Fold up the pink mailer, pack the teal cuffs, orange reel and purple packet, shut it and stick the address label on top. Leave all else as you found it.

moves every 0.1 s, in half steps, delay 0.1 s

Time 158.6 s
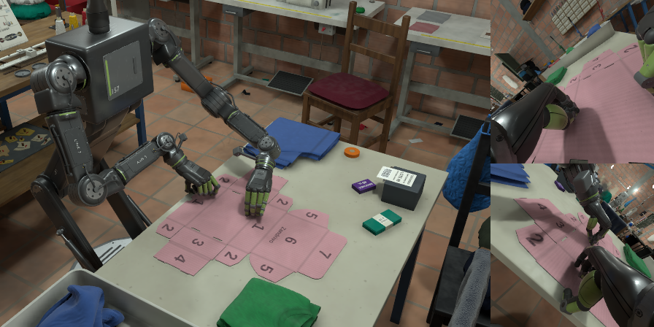C533 R469766613513599496593487466031t517514608i516577607m506544574r490540566l479539560e392728562 L509764588488592462521540589000t515450621i521446627m504452622r488449622l473412610e479717683

R514480487t497508497
R513472489
R514468487498502496500t497506496
R518466485497502494500
R523464483496500491500t496506496
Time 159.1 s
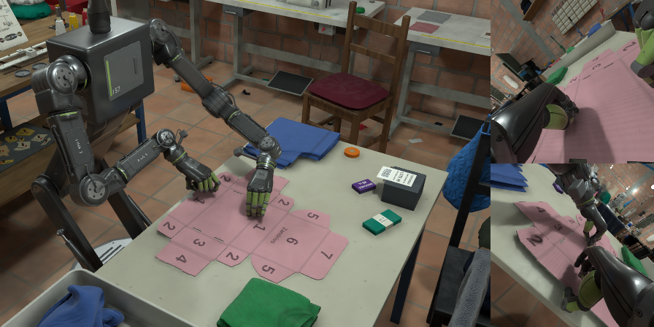C533 R470762612513599496593486466028t517517608i516577607m506544574r490540566l479539560e393727562 L510764587488592462521540589000t515450621i520445627m504451622r488449622l473412610e479717683

R527464481495500485500
R531466479493502484500
R533472475493502484500e511490485
R523482481e510490487
R501502494499500502500
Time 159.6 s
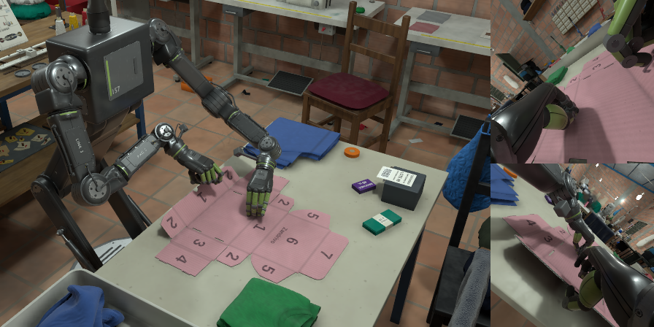C533 R474753610524597492591475467025t515520605i516577607m506544574r490540566l479539560e395726560 L510764587488592462521540589000t515450621i520445627m504451622r488449622l473412610e479717683

R483520506504500509500t499500499
R471526514506500510500
R470522515504502505500t499498500
R471514518503504490500t500497500
R476512514502506476500t502496501
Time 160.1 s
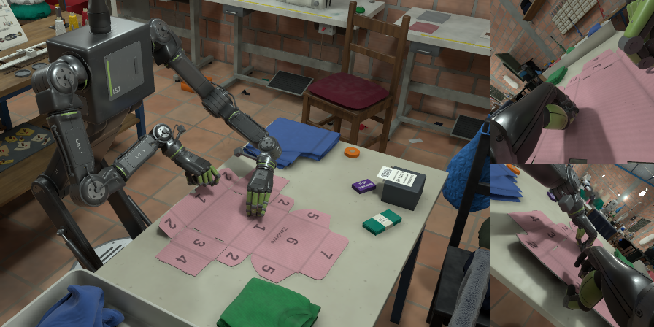C533 R470757612520598494592479465023t514522604i516577607m506544574r490540566l479539560e392727562 L510764587488592462521540589000t515450621i520445627m504451622r488449622l473412610e479717684

R484520507498504471500t502497501e465510501
R492524502494504474500t501497501e475506499
R498522499494502478500
R501518498495500485500
hold
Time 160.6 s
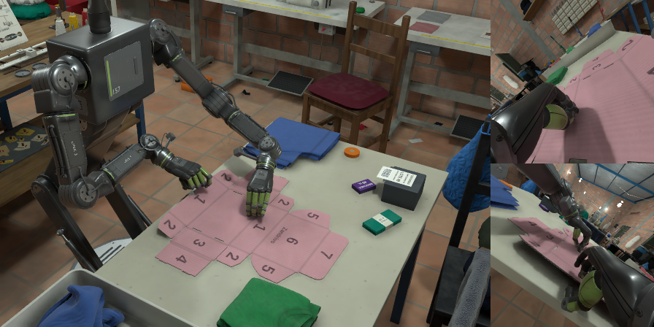C533 R467761614541591490583459463028t516518606i516577607m506544574r490540566l479539560e384730563 L510764587488592462521540589000t515450621i520445627m504451622r488449622l473412610e479717684

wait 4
R503500499
hold
hold
R519500488
R536498477499500497500
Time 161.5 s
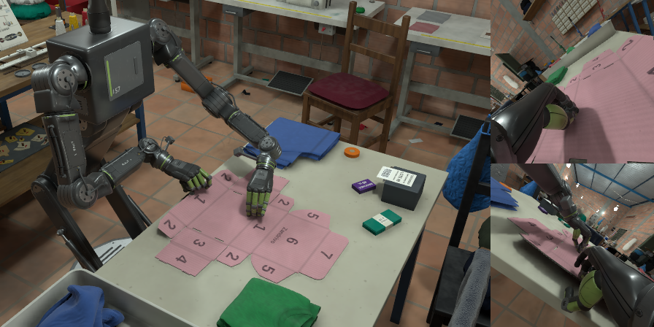C533 R467762614543590489582456463028t516517606i516577607m506544574r490540566l479539560e384730563 L510764587488592462521540589000t515450621i520445627m504451622r488449622l473412610e479717683

R544488472
R544476472
R545462470503502502500e531484483
R544454468505504503500e534482480
R543458458508508498500e522484478
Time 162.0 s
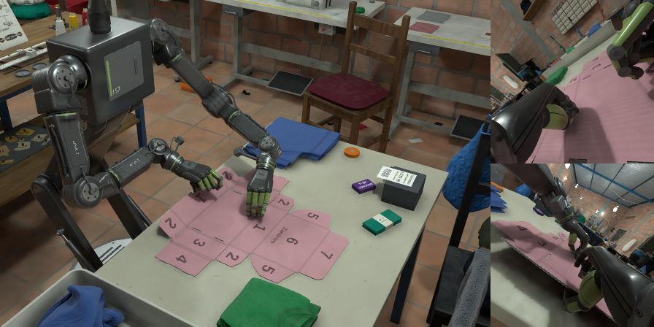C533 R477758607544589489582456463029t516516607i516577607m506544574r490540566l479539560e389727560 L510764587488592462521540589000t515450621i520445627m504451622r488449622l473412610e479717684

R538470446509512492500t500502499
R526484430510512490500
R516494419509512489500t498503499
R507502423509512489500t497503498
R504508437506510490500t497503499e475488472
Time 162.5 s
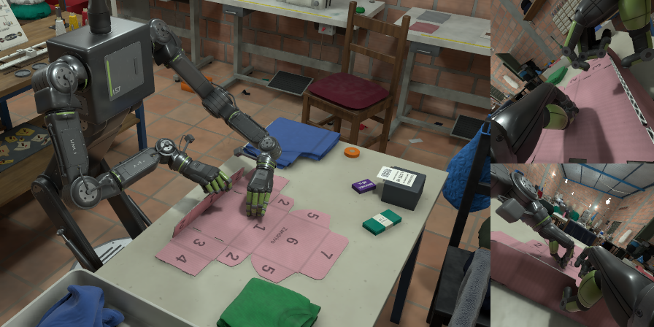C533 R485751594548587493575455452029t518516607i516577607m506544574r490540566l479539560e389724553 L510764587488591462521540589000t515450621i520445627m504451622r488449622l473412610e479717683

R505512447504508493500t497502499
R504514456503506495500t497501499
R489504482499500502500t497501500
R473492507493492508500t497501500
R456494528488486514500
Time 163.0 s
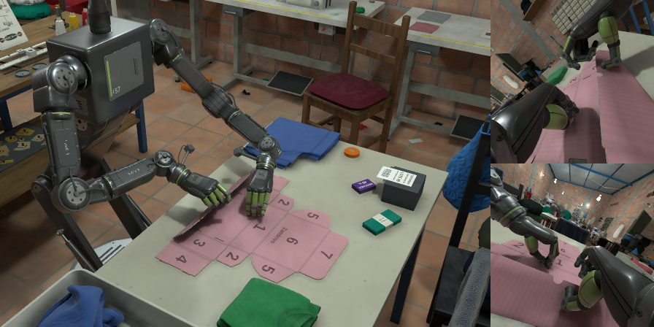C533 R485752583552585494570453446027t516519606i516577607m506544574r490540566l479539560e384722548 L510764587488592462521540589000t515450621i520445627m504451622r488449622l473412610e479717684

R448496539486482517500t499499500e490494490
R457480535489486515500t499499500e499492490
R472458521492490509500t500499500e506490490
R484450512494494506500e511492493
R494456506t501499500e513492494
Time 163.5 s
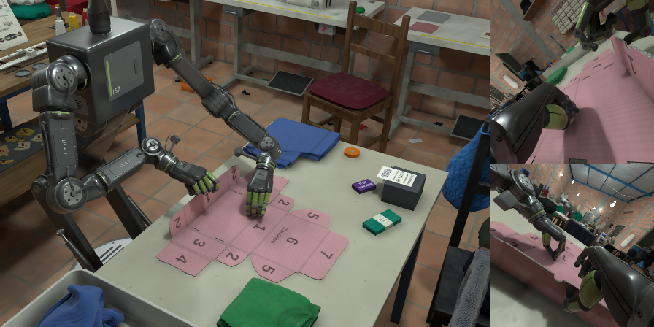C533 R474747590543590491581457460027t514518606i516577607m506544574r490540566l479539560e382720546 L510764587488592462521540589000t515450621i520445627m504451622r488449622l473412610e479717684

R499476502t502499500e508496498
R501492498
hold
hold
hold
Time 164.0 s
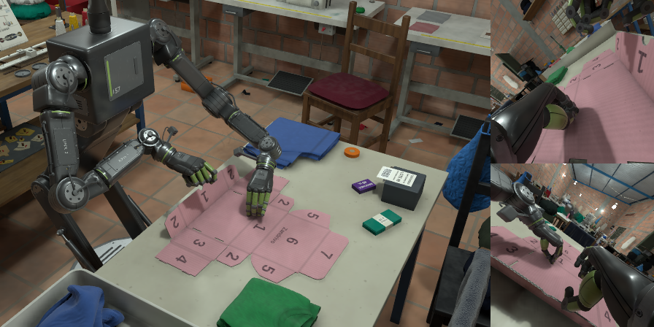C533 R472741591542590490582457462028t516517606i516577607m506544574r490540566l479539560e384719545 L510764587488592462521540589000t515450621i520445627m504451622r488449622l473412610e479717684

R502500501t501498504i500503506m500500504r500500501
Rt504491512i500512514m499503520r500498512l500499504
Rt499482517i502523516m498524542r498512540l501500525
Rt496477512i504523509m498548543r496546553l497523545
Rt498481504i505513502m499556527r497564539l492559538
Rt500490500i503505500m500538508r499552513l492561515 Lt503482490
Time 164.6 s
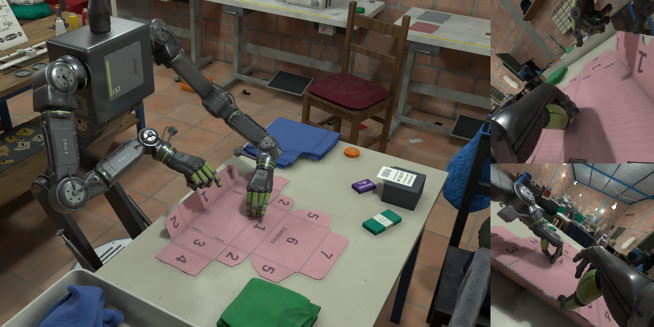C533 R473741591542590490582457462070t516499624i518601625m504567618r488553609l479541589e384719545 L510764587488592462521540589000t515450621i520445627m504451622r488449622l473412610e479717684

Rt500495499m500518500r501521499l497536497 Lt503483490i499520492
Rr501509498l501512495 Lt503483489i499519492
Rt499506501i500495501m500495500r500497499l501493503 L489536512t503485490i499518493m500505500
R503498506501500503500t500511501i500488501m500488500r500489499l500492503 L489514512t501498496i500504498m499494503r499496501l500498499
R506498517501498505500t500515501m500488500l500492503 L490488513508500507500t499527504i500481503m498474506r498477502l500497499
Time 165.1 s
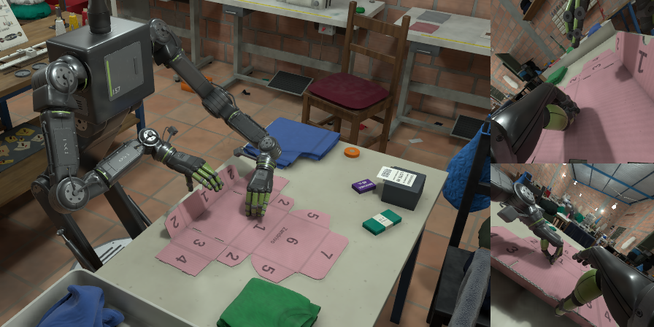C533 R473741591542590490582457462096t515488623i521604625m504606625r488605622l472600604e384719545 L510764587488592462521540589000t515450620i523447626m504451622r488449622l473412610e479717684

R507496527500498507500t500512500i500492499m500489500r500488500l500489502 L502464517509492512500t498546504i500460503m498464504r499464501l500498499
R505494535500500507500t500512500i500492499m500488500r500487500l500485501 L518444522509482517500t499541503i501465501m501469501r499469499e523478532
R504494541499500509500t500512500i500490500m500488500r500487500 L525452528510474519500t500526499i498483497r500484498l500498499
R506496545500498512500t500512500i500489500m500488500r500488500l500496500 L527468529511472520500t501509500i497494498m502493499r501494498l500495499
R508494546500498512500t500509500i500489500m500495500r500495500l500499500 L530476529513472521500t501502500i498495498
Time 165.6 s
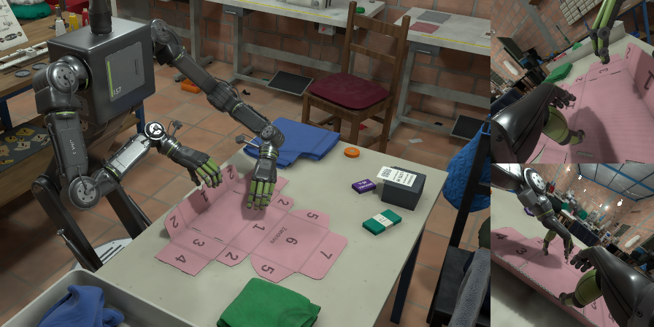C533 R474741598536593491585463462059t515510625i521585625m504584626r488582621l472578609e391722551 L512755592481593467506534594067t514495623i524412629m503413626r486413622l473414610e483714691

R510494547501498510500t500502500i500495500m500495500r500496500e545504538 L531476530512472523500i499499498m500499499
R510494547501498510500t500498500i500499500m500499500 L530476529510470522500t500499500
R510494547500498512500t500504499i500497499m500497499r500499500 L530478529511470520500
R508494546500500512500t500502500i500498500m500498500 L530478529513472521500t500499501
R509494544501500510500t500505500i500497500m500498500 L529476530512472523500
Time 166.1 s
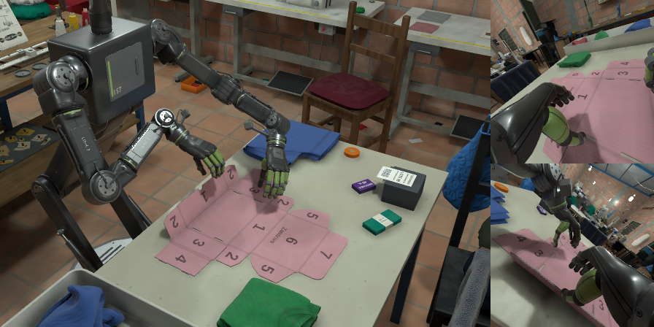C533 R477740611526596492589473464043t515517624i521576625m504576625r488575621l472577609e402723562 L521750600471591471474522594071t515497624i522410626m504411625r487411621l473409608e486709697

R509500537501498510500t500500501i500501500m500501500 L529476530512472523500
R508508530500498507500t500501500i500499500m500499500r500499500l500499500 L530476529513470521500
R507518516500500504500 L528478528513470521500
R507526504501500503500 L528478528511472520500
R505528496e495500493 L530476529511472520500
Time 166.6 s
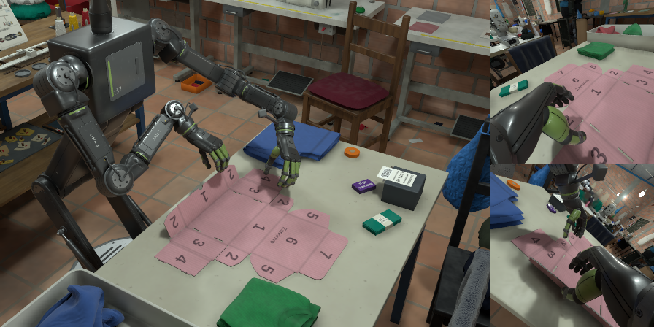C533 R480741620519598493591480464039t515520625i521574625m504574625r488575621l472577609e409724571 L528744608461588472449505586070t515496625i522410626m504411625r487411621l473408608e489704702

R504526493t500504500i500495500m500495500r500495500l500495500 L530478529512472523500
R506520494 L530478529512470523500
R505518496t500507499m500498500 L528480528510470522500
R504516498t500502500m500499500 L526484522509472521500
R503518495t500506499i500496500m500498500 L524490514506472522500
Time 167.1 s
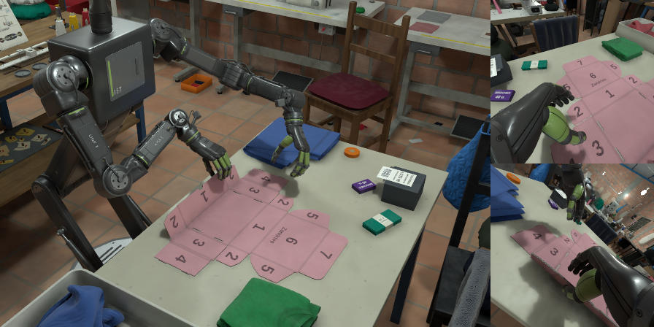C533 R482748619518598493591481464029t515525624i521569625m504569625r488569621l472572609e407724570 L537738616451581468427482566070t515496625i522410626m504411625r487411621l473408608e492699704

R503518495t500499500i500499500m500499500 L524494507503470523500
R504516493i500501500 L522498501503470523500
R503514495 L522502499500470523500
R503512495t500503501i500495500m500495500r500495500l500495500 L521504496499470522500
Ri500495500 L519504495497470521500
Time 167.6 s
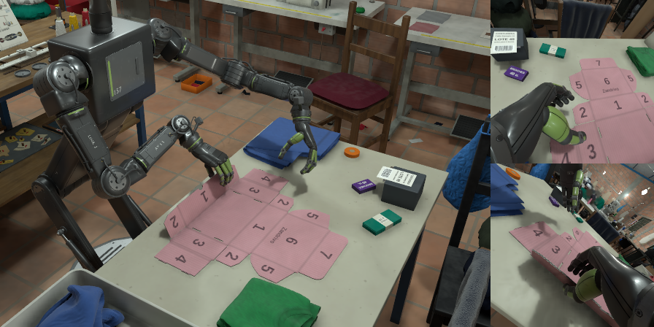C533 R484753618518598493591481464027t515526624i521568625m504568625r488569621l472571609e406725569 L544737618444570456418463544070t515496625i522410626m504411625r487411621l473408608e494697701

Rt500504500i500495500m500495500r500495500l500495500 L520504493496470523500
R498498499t500505500i500495500m500495500r500495500l500495500 L518506492496470523500
Rt500505500i500495500m500495500r500495500l500495500 L519506495499470522500e505494484
Rt500505500i500494500m500495500r500495500l501495500 L519506495499470522500e506494485
Rt500506500i500494500m500495500r500495500l501495500 L519506495497470521500
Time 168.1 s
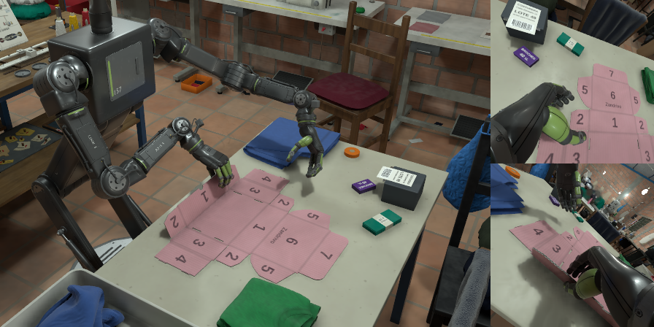C533 R484754618518598493591481464013t515532625i521560626m504560625r488561621l472563609e406725569 L550739616446557438419446522070t515496625i522410626m504411625r487411621l473408608e495697697

Rt500506500i500494500m500495500r500495500l500495500 L516506493497470521500
Rt499506500i500494500m500495500r500495500l500495500 L517504494499470522500
Rt500502499i500497499m500499499r500493500l500493500 L517506491498470524500
Rt501513495i500493497m500498498r500494500l500494500 L515508490496470523500
Rt502524490i499488494m500496497 L511514488494470522500
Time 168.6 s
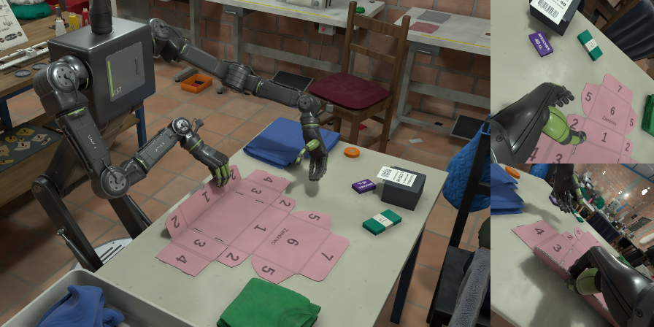C533 R484754618518598493591481464002t515537625i521554627m504553625r488553622l472555609e406725569 L556741613455544422429429501070t515496625i522410626m504411625r487411621l473408608e495697693

Rt503532485i499486493m500494497 L506518485493470521500
Rt503529486i499484492 L503524483491470520500
Rt503528487i499480491m501494498r500498500l500498500 L500528479489472519500
Rt502527487r501496498 L498524480489478515500
Rr501495498 L496516486492484509500
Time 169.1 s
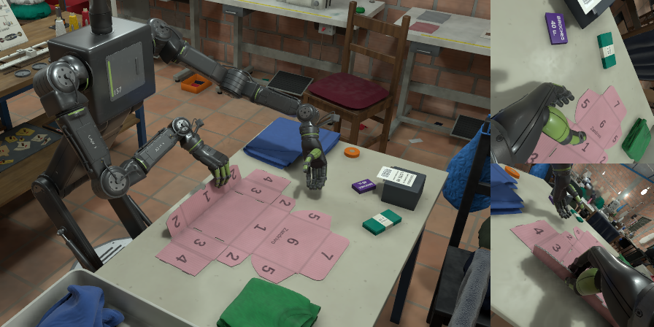C533 R484754618518598493591481464000t517541624i522554626m504551624r487549622l472550609e406725569 L559746609471530409447416490070t515496625i522410626m504411625r487411621l473408608e493701688

L497508494497490505500
hold
hold
hold
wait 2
R495498501 L495496497
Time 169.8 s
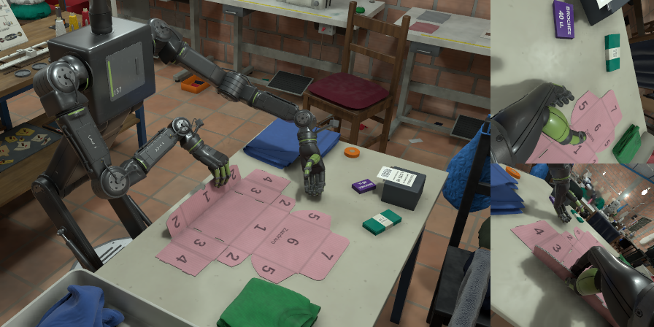C533 R484754618518598493592481465000t516540624i519554626m505551624r488548622l472549609e406725569 L559749607477525406451413489070t515496625i522410626m504411625r487411621l473408608e492702687

R493498500
hold
hold
hold
R501476494507500500500 L498498496
R503454488512500500500e507488483 L500498493
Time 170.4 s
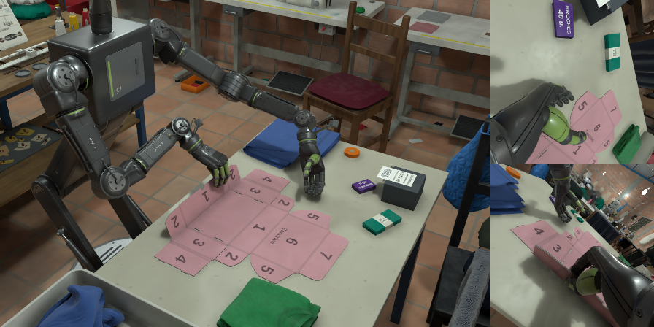C533 R483754618518598493592481465000t516540624i518554626m505551624r488548622l472549609e405725569 L559749606477525406451413489070t515496625i522410626m504411625r487411621l473408608e492703688

R503434483518502501500t501527487m500494496e510484478 L500498488500502500500
R501426482521502500500e511484481 L500496488
R502420480521502500500e511486481 L500498488
R504424481521502500500e513486485 L500498493
R503436483518502501500 L498498492
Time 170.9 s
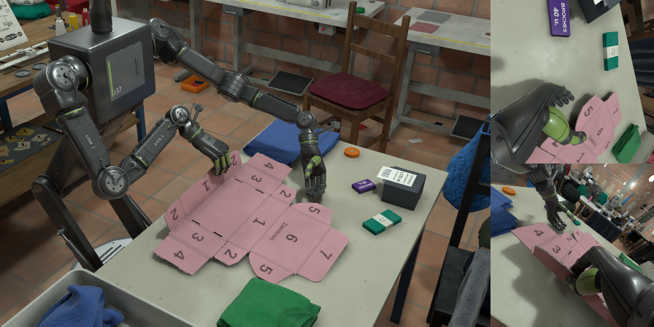C533 R485738614518598508591487461000t516540624i518553626m504551623r488548622l472549609e407722564 L560749604476525406452413489070t515496625i522410626m504411625r487411621l473408608e493701684

R501452487513502501500 L497498489
R499472495 L486498471
L475496451
R497496501500500500500 L464496433
L460496426
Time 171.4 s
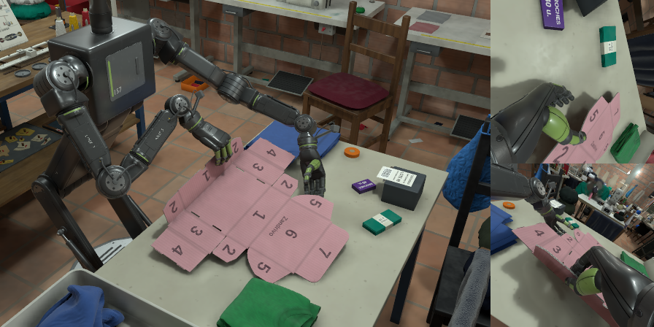C533 R485727612517597518591491459000t516540624i518554626m504551623r488547622l472549609e409720563 L558749598476525406451413489070t515496625i522410626m504411625r487411621l473408608e492701680

L464496433
R498502499 L471496451
R497520505496500500500t501526488i501480491m500494498 L483496474
R494540510488500500500
R493556517484498500500
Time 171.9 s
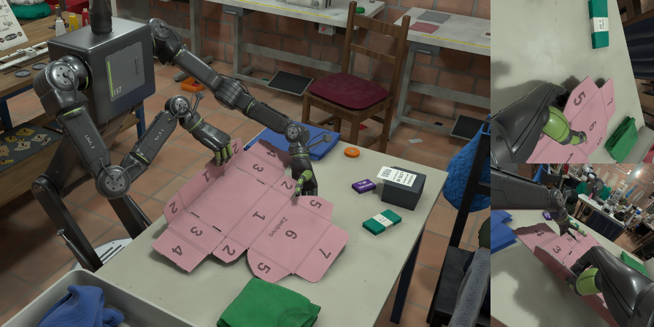C533 R485729612517597516591491460000t516540624i519554626m504551623r488547622l472549609e409720563 L550749583476525406451413489070t515496625i522410626m504411625r487411621l473408608e490703673

R492568518480498498500
R492574518480498498500e490512513
R492570518479498500500e495510516
R494558515482500499500e497508517
R493544512487500499500t499521492i499485494m500496498r500499499 Li499501500
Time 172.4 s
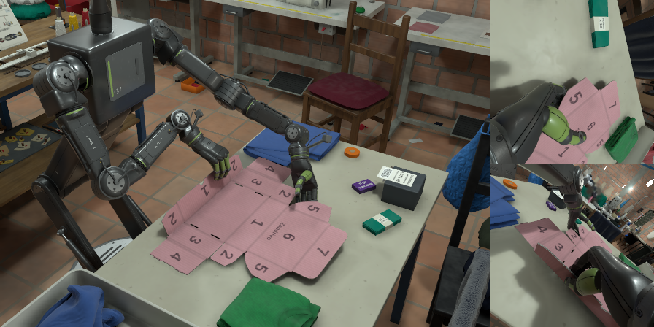C533 R484746616518598502591484463000t516540624i520554626m504550624r488546621l472549609e406724567 L550749583476525406451413489070t515496625i521410626m504411625r487411621l473408608e490703673

R496524507t500507497i500495498m500499499r500499500
Rt500499500i500501500m500501500r500501500l500501500
Rt500497500i501503500m500503500r500504500l500504500
Rt500496500i500505500m500505501l499505500
Rt499492500i500511500m500510501r500512501l500512500
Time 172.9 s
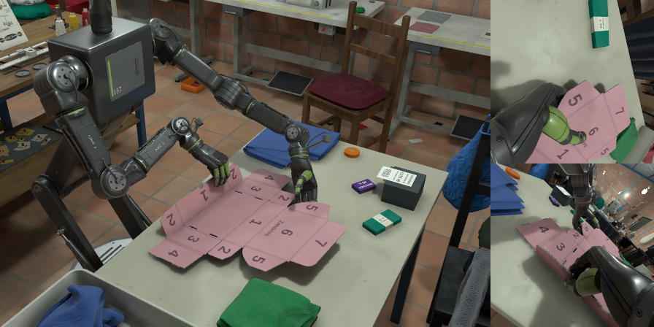C533 R484754618518598494591481464001t516537625i520556626m504552624r488547621l472550609e406725569 L550749583476525406452413489070t515496625i520411625m504411625r487411621l473408608e490703673

Ri501507500r500510500 Li501501500
Rt499497500i501503500r500508500l500507500
Rm500502501r500506500l501505500
Rt500501500i500498500
Ri500499499
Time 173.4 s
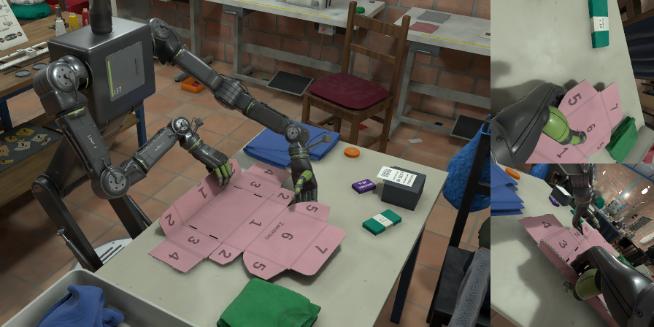C533 R484754618518598494591481464017t515530625i521563626m504562625r488560621l472563609e406725569 L550749583476525406452413489070t515496625i521411625m504411625r487411621l473408608e490703673

hold
Rt500496500i500505500m500505500r500505500l500505500
R498500496t500484500i500517500m500516500r500517500l499517500
R497500494501500503500t500476500i500521501m500521500r500523500l498523500
R498502492503502506500i500518500l500518499
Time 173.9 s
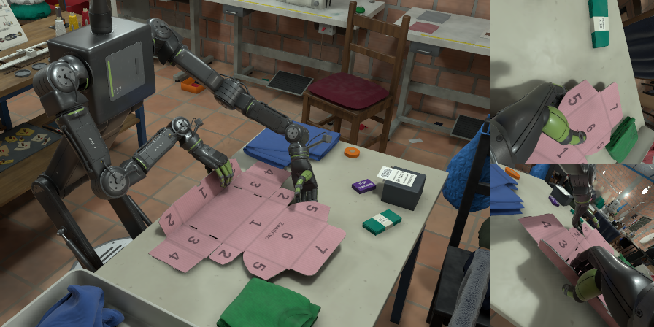C533 R484754618518598494591481464037t515521625i521573626m504573626r488574622l472577610e406725569 L550749583476525406452413489070t515496625i521411625m504411625r487411621l473408608e490703673

R498502492504502505500m500511499r500509500l501508499 Li499500500
R499502490504502505500
R497502489503502506500m500503500 Li500499500
R498504487505502507500
R499506486505502507500
